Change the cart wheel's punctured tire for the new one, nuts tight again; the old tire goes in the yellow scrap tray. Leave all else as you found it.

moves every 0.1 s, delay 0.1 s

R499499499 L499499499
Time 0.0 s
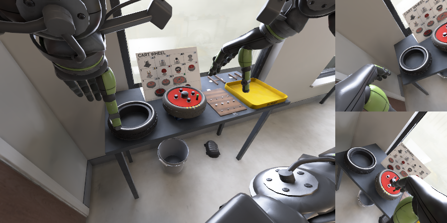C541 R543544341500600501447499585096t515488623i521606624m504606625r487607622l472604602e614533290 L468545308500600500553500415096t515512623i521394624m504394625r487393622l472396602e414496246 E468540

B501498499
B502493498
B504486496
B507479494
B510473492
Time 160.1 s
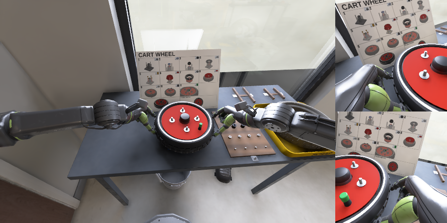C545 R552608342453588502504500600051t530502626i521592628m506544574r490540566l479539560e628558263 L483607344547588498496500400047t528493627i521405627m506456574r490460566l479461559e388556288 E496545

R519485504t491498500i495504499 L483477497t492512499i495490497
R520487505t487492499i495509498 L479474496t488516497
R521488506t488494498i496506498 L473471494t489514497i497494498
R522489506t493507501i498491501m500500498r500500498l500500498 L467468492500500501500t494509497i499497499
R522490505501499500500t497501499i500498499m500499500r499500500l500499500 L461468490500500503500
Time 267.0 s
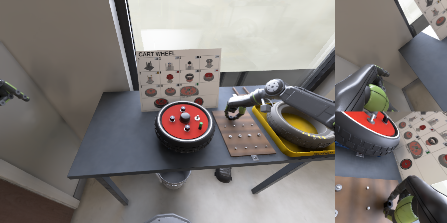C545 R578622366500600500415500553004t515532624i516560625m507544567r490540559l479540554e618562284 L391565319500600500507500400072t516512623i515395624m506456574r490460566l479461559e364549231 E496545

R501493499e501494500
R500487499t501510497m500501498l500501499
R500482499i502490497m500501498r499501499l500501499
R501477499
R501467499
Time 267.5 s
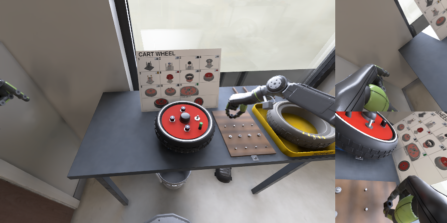C545 R578616366500600500415500553004t515533624i516560625m507545563r490542557l478541551e618559284 L391565319500600500507500400072t516512623i515395624m506456574r490460566l479461559e364549231 E496545

R499460499i501490496r500502499
R496455498500501500500
R491454495
R480460490500503500500e502484497 Le500500499
R468471486500505500500
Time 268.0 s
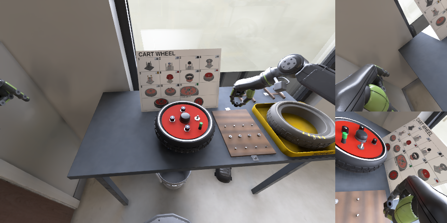C545 R575594364500600500416500555004t515533624i516560625m507545563r490543556l478542551e619552283 L391565319500600500507500400072t516512623i515395624m506456574r490460566l479461559e364549231 E496545

R460483482500506500500
R456493480500507500500
R455498480500507500500
R455499480500507501500
R456499481500507501500e493494510
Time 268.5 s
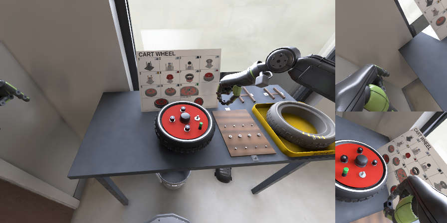C545 R553588355501600501423500564004t515533624i516560625m507545563r490543556l478542551e619549284 L391566319500600500507500400072t516512623i515395624m506456574r490460566l479461559e364550231 E496545

R456500481500507501500e490492513
R460500482500507501500
R467501484499506500500
R480505490
R492510495500501501500
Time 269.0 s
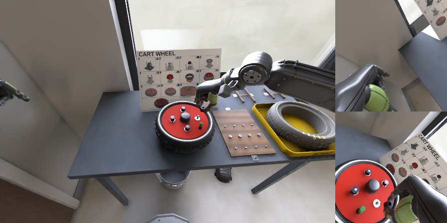C545 R531589346500600500431500573004t515533624i516560625m507545563r490543556l478542551e613547291 L391565319501600500507500400072t516512623i515395624m506456574r490460566l479461559e365549231 E496545

R499508498
hold
hold
hold
R501504500
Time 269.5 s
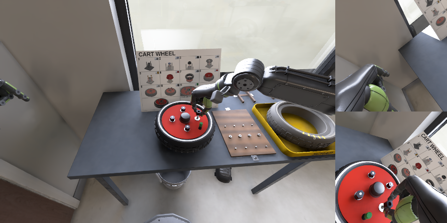C545 R530592346500600500432500573004t515533624i516560625m507545563r490543556l478542551e613548291 L391565319501600500507500400072t516512623i515395624m506456574r490460566l479461559e365549231 E496545

R502509501
R502510501
R502508500
R501506499
R501504499t501507498i501493498
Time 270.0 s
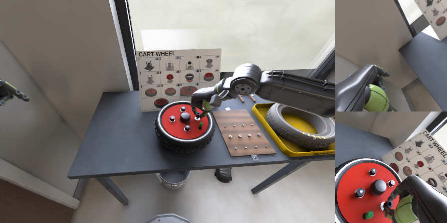C545 R531596346500600500432500573004t515533624i516560625m507545563r490543556l478542551e613550291 L391565319501600500507500400072t516512623i515395624m506456574r490460566l479461559e365549231 E496545

R501502499t500502499i500498499
Rt500499500i500501500
Rt500497500i500503500
hold
hold
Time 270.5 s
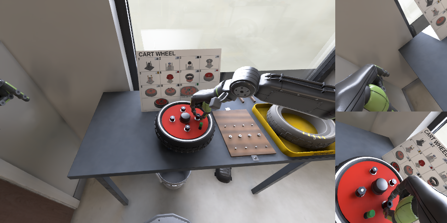C545 R531598346500600500432500573009t515530624i516563625m507545563r490543556l478542551e614550291 L391565319501600500507500400072t516512623i515395624m506456574r490460566l479461559e365549231 E496545

Rt500499500i500501500m500499503r500498502l500499502
Rt500499500i500502500m500497504r500499503l501498503
Rm500499507r500498507l501498505
Rm500500504r500500505l500499503
Rt500499501m499500503r500500502
R501499501m499500502r500500502l500500502
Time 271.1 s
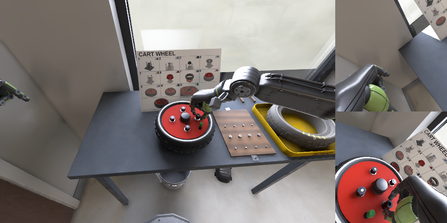C545 R531597346500600500432500573010t515529624i516565625m507543569r490541562l478539556e614550291 L391565319501600500507500400072t516512623i515395624m506456574r490460566l479461559e365549231 E496545

R502499508m500500502
R501499512m500500502r500500502
R491499500m500500502r500500502l501500502
R483499484t500501499i499500500m500500502
R492499477t503503499r500499501e502495497
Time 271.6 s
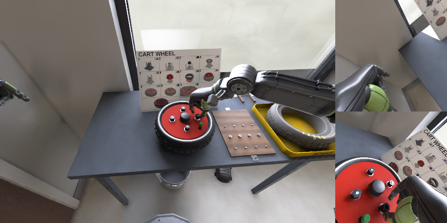C545 R529597348500600500432500573015t511524625i516565625m506543572r490541565l479539558e612550292 L391565319500600500507500400072t516512623i515395624m506456574r490460566l479461559e364549231 E496545

R508499481t505506499m500501502r500499501e510497488
R520499498500501500500t502502500e512499486
R523500514e508501491
R510500521i500499500
R494500518t499499500i500495500
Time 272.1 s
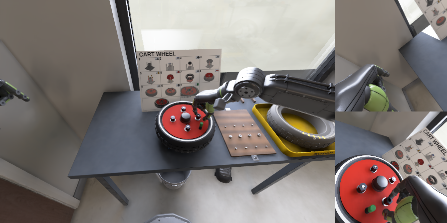C545 R534598348500600500432500574012t516528624i515567625m506543574r490540566l479539559e615550290 L391566319501600500507500400072t516512623i515395624m506456574r490460566l479461559e365550231 E496545

R481499501i500498500
R479499484i500499500
R491499476t503502500
R508498480t505506500
R521499498t502502500
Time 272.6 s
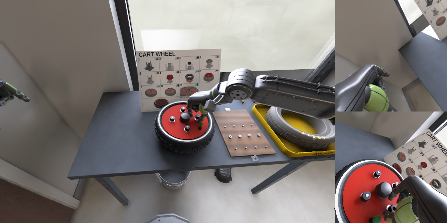C545 R528598343500600500432500574013t514527625i515565625m506543574r490540566l479539559e612550292 L391566319501600500507500400072t516512623i515395624m506456574r490460566l479461559e365550231 E496545

R522500515
R510500522
R494501518
R481500501
R479499484e494495507
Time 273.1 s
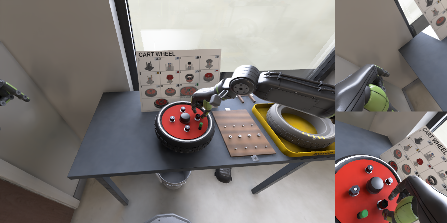C545 R531598349500600500432500574012t515527625i515566626m506544574r490540566l479539559e613551291 L391566319500600500507500400072t516512623i515395624m506456574r490460566l479461559e364550230 E496545

R492498476
R508498480501500500500t504506499
R521499498t501502500
R522499515
R510500522
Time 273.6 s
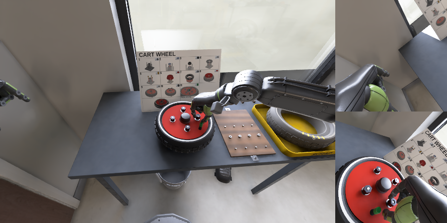C545 R532598344500600501432499573013t515528624i516570626m506544574r490540566l479539559e615550289 L391566319501600500507500400072t516512623i515395624m506456574r490460566l479461559e365550231 E496545

R494501518
R481500501
R479499484
R491498476
R507498480t505505499
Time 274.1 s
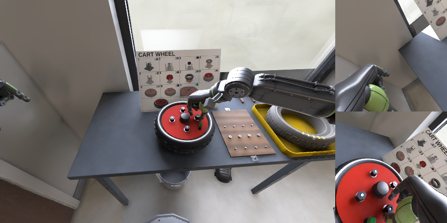C545 R527598344500600500432500574013t514526625i515566625m506544574r490540566l479539559e612550292 L391566319500600500507500400072t516512623i515395624m506456574r490460566l479461559e365550230 E496545

R521499498t501502499
R523500515
R510500522e496497504
R494500517
R481499500
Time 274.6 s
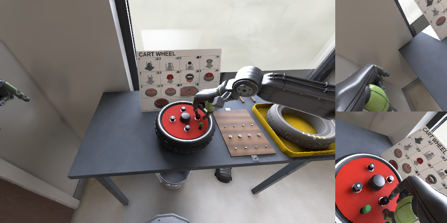C545 R532598349500600500432500574011t516528624i515566626m506544574r490540566l479539559e613549291 L391565319500600500507500400072t516512623i515395624m506456574r490460566l479461559e364549231 E496545

R479499484
R491499477
R508499481
R521499498
R522499514
